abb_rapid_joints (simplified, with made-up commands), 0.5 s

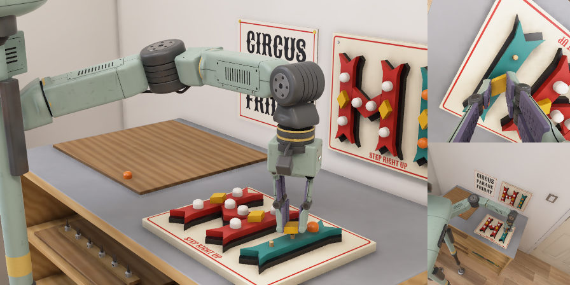R joints 50 104 93 69 76 92 55, 277 -619 75, 0 0 -100, -9 100 0, 22. Torso joints 616. Base. Camera -750 -963 556, 86 42 -30, 43 -90 -1
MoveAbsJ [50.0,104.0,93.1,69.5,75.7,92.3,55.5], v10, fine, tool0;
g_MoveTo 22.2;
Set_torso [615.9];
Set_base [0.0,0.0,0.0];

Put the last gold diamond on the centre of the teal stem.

MoveAbsJ [49.8,103.0,93.8,70.1,76.4,91.1,55.2], v30, fine, tool0;
g_MoveTo 13.0;
Set_base [-0.1,0.0,0.0];
